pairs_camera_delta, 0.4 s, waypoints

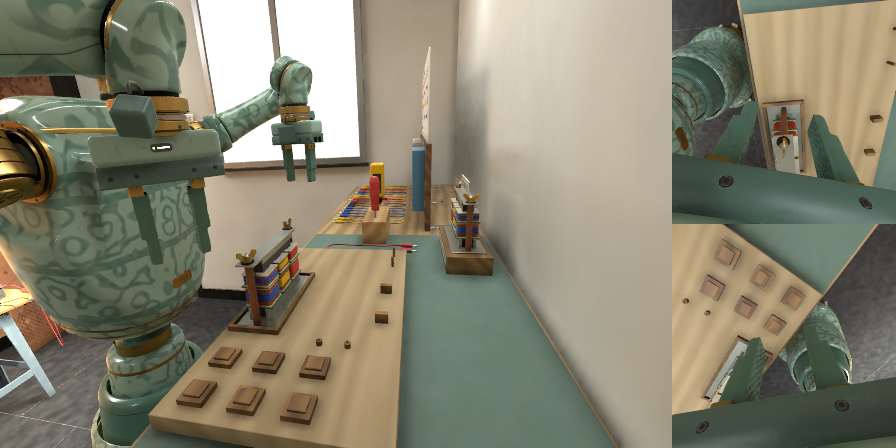R -172 24 356, 7 96 29, -83 21 -51, 38. L -81 -111 749, 7 96 28, 86 9 -51, 49. Base. Camera 348, -7 -95 -29

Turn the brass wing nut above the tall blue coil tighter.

R: position x=+11 y=-15 z=+65 rotation rx=-2.2 ry=-34.5 rz=-10.2 grip=-3 | L: position x=+33 y=-46 z=+96 rotation rx=-0.5 ry=-13.2 rz=-3.8 | base forward=+0 left=+0 turn_left=+0.0
